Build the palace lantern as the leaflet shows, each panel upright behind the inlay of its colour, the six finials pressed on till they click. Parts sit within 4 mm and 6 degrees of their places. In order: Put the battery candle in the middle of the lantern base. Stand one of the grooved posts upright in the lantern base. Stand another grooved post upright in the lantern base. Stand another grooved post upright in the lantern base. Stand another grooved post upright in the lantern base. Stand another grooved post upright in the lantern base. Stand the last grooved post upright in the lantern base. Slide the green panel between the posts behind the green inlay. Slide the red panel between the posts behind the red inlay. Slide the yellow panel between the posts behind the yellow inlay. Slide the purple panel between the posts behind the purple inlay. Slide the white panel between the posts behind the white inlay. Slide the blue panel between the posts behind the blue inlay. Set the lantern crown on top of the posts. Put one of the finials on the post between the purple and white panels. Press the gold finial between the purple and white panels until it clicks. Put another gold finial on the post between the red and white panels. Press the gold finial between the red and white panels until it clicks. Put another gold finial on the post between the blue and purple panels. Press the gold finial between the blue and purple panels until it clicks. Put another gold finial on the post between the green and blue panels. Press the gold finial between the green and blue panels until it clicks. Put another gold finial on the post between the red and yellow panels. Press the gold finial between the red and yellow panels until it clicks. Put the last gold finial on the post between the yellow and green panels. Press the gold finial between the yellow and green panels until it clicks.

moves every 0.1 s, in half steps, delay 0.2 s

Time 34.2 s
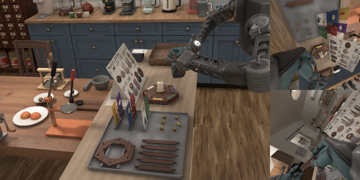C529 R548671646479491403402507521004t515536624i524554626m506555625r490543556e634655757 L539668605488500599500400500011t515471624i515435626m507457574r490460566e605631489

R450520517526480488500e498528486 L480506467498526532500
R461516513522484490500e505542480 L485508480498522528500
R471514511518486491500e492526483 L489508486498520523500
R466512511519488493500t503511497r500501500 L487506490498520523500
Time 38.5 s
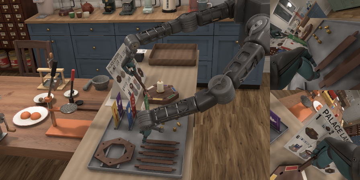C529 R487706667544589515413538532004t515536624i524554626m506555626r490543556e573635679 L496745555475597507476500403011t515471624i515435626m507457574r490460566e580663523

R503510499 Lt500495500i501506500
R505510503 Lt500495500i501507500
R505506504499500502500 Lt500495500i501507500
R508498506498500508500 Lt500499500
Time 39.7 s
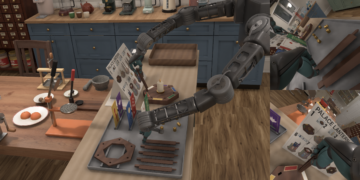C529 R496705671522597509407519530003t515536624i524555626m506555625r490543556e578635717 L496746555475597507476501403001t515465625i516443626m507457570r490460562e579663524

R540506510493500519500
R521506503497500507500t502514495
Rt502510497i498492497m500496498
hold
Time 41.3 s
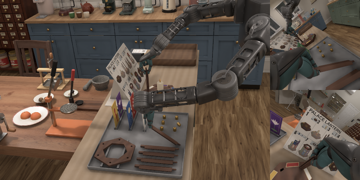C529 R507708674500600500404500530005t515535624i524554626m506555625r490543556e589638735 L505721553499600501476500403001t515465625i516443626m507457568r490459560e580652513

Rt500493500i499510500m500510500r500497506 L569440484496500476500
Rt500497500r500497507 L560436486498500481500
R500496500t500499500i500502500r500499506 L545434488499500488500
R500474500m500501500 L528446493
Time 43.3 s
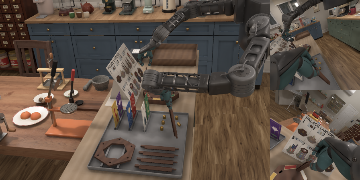C529 R507694674501600500404501530028t515525624i523568626m506568625r490540566e589632736 L529693547526596494476500403001t515466625i516443626m507456567r490459559e590641499

R558448494441468528500 L494494550466438469500t502488497i502511497m500500498r500499499
R568458486434470522500e608502566 L497490545470434470500t502487496i502512496m500500497r500499498e485492508
R576470484431472516500e602498552 L499488546474434470500t502485495i503514495r500499498e492490503
R581480483430476509500 L502488543477432469500t502484495i503516494m500500498r500499498
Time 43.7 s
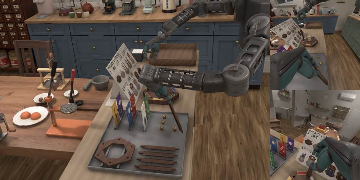C529 R516683671485591462401488510028t515525624i523568626m506568625r490540566e610633755 L528691557551585488515478404001t515465625i516443626m507455566r490459559e586642503

R578484479428482504500 L505486542480432471500t502483494i503517493r500499498
R572488478427490497500 L506482538482430472500t502482494i502518493
R565492479427496490500 L509480537485430471500t502483494
R554492479431502488500 L511480538489428471500m500499499
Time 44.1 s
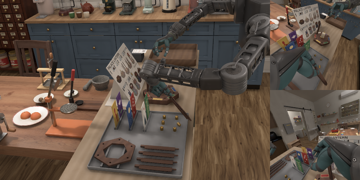C529 R533676666488559420402482501028t515525624i523568626m506568625r490540566e628634763 L529688568571571505551454427000t515464625i517443626m507455564r489457557e585640503

R540490481436508486500 L514478537492428470500
R522492486453510487500 L515478538496428470500
R510494493470508493500 L515478540500426467500t503485495i503515495e530480474
R504498495484504497500 L516476541503426464500t503489497i502511497
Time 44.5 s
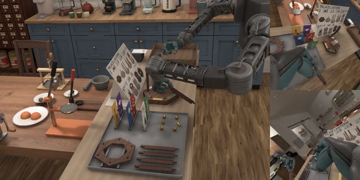C529 R545672661490513401401493509028t515525624i523568626m506568625r490540566e636640763 L532683577574556538567435465001t515465625i516443626m507455563r489457556e589638500

L519476540508428464500t502491497i501509497m500501501
L522478543511428461500i500510497r500500501
L521478545514430460500m500501502
L520478547518434457500t502490497i501509497r500501501
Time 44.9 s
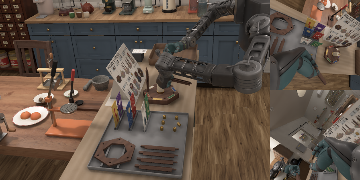C529 R546671660486500401401499514028t515525624i523568626m506568625r490540566e637643763 L535678586558541570561420496001t515465625i517443627m507455563r489457556e595635494

L519480549522436457500
L518480550524440458500
L516482547524446458500
L512486536520460467500
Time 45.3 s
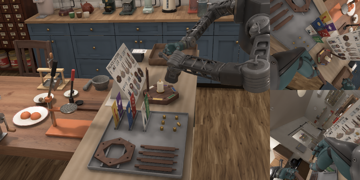C529 R546671660486500401401499514028t515525624i523568626m506568625r490540566e637643763 L538672597524519595531406511001t515465625i516443626m507456565r490457557e601632491

L507492523514474480500
L504496511507488490500
L503500504503496495500
L499500502
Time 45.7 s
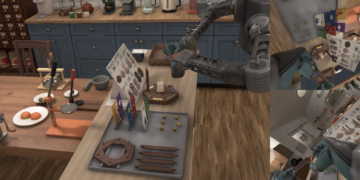C529 R546671660486500401401499514028t515525624i523568626m506568625r490540566e637643763 L540668607490501599501400501001t516465625i516443626m507456565r489458557e603632490

hold
hold
hold
R483488490497490501500
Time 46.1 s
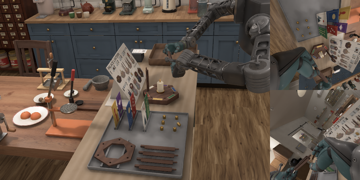C529 R546671660486500401401499514028t515525624i523568626m506568625r490540566e637643763 L540668608488500599499400500001t516465625i516443626m507456565r489458557e603632490

R467480476496480500500
R470484464497484501500
R486494458
R498500457500498500500
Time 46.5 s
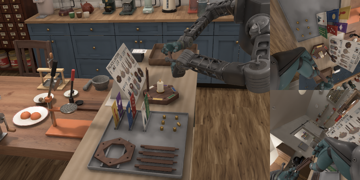C529 R543669657494498400400498506028t515525624i523568626m506568625r490540566e631643762 L540668608488500599499400500001t516465625i516443626m507456565r489458557e603632490

R498498462
R497498472
R500500480t500505500i500494500m500496500e493512492
hold
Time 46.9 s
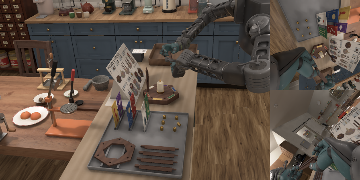C529 R541667648497497400400498503028t515525624i523568626m506568625r490540566e626647758 L540668607488500599499400500001t516465625i516443626m507456565r489458557e603632490

Rt500505500i500494500m500496500 L500500500
Rt500505500i500494500m500495500
Rt500504500i500494500
Rt500504500i500494500m500495500
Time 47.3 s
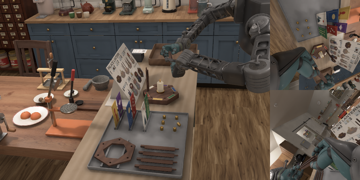C529 R541667646497497400400498503019t515530624i524562626m506564625r490540566e625649757 L540668607488500599499400500001t516465625i516443626m507456565r489458557e603632490

Rt500505500i500494500m500495500
Rt500505500i500494500m500495500
Rt500500499i500498499m500495500
Rt501504498i499496498m500499499
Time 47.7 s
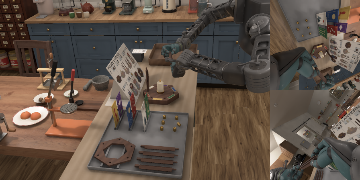C529 R541667646497497400400498503008t515534625i524556626m506559625r490540566e625649757 L540668607488500599499400500001t516465625i516443626m507456565r489458557e603632490

Rt501511496i499494497m500498498r500500499
Rt502518495i498492497m500496497r500500497
Rt502518494i498491497m500494497 Lt500490497
Rr500500497
